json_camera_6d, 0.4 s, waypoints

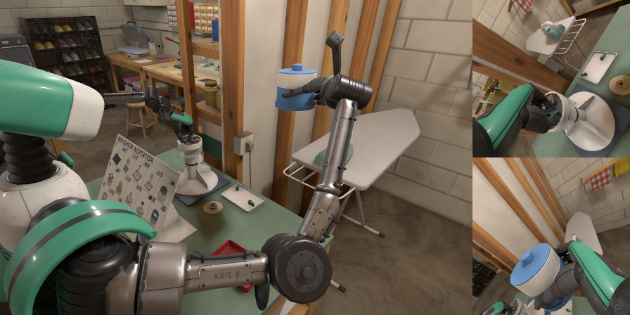R 172 -177 736, -60 -4 80, 76 -31 56, 91, tips 15 -11 123, 20 96 126, 4 95 126, -13 93 122, -28 94 107. L -207 -73 1124, -8 77 63, -91 21 -37, 0, tips 15 -37 125, 16 -58 125, 7 -44 67, -10 -42 60, -22 -40 54. Base. Camera 738, 0 -87 -50
{"right": {"position": [0.172, -0.177, 0.736], "rotation": [-0.226, -0.950, -0.215, 0.765, -0.310, 0.565], "gripper": 0.091, "thumb": [0.015, -0.011, 0.123], "index": [0.020, 0.096, 0.126], "middle": [0.004, 0.095, 0.126], "ring": [-0.013, 0.093, 0.122], "little": [-0.028, 0.094, 0.107]}, "left": {"position": [-0.207, -0.073, 1.124], "rotation": [0.415, 0.600, -0.684, -0.907, 0.211, -0.366], "gripper": 0.000, "thumb": [0.015, -0.037, 0.125], "index": [0.016, -0.058, 0.125], "middle": [0.007, -0.044, 0.067], "ring": [-0.010, -0.042, 0.060], "little": [-0.022, -0.040, 0.054]}, "base": [0.000, 0.000, 0.000]}

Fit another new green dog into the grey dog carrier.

{"right": {"position": [0.172, -0.177, 0.736], "rotation": [-0.226, -0.950, -0.216, 0.765, -0.310, 0.565], "gripper": 0.076, "thumb": [0.016, 0.024, 0.127], "index": [0.020, 0.076, 0.127], "middle": [0.005, 0.083, 0.126], "ring": [-0.013, 0.090, 0.123], "little": [-0.028, 0.095, 0.107]}, "left": {"position": [-0.208, -0.068, 1.126], "rotation": [0.415, 0.600, -0.684, -0.907, 0.211, -0.365], "gripper": 0.000, "thumb": [0.015, -0.039, 0.124], "index": [0.016, -0.055, 0.125], "middle": [0.007, -0.044, 0.067], "ring": [-0.010, -0.042, 0.060], "little": [-0.022, -0.040, 0.055]}, "base": [0.000, 0.000, 0.000]}
